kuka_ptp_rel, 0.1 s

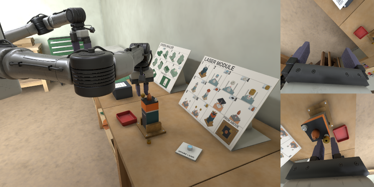R joints 81 81 -84 106 88 -87 -27, 434 -491 179, 0 0 -100, -78 62 0, 22. L joints 102 6 -84 94 103 -96 89, 441 -80 330, 0 0 -100, 0 -100 0, 94. Torso joints 361. Base. Camera -128 -963 495, 69 60 -40, 63 -77 -6

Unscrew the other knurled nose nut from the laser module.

R: PTP_REL {A1 -0.13, A2 -0.04, A3 0.06, A4 -0.08, A5 0.00, A6 -0.04, A7 -0.96}
R: GRIP(12.0)
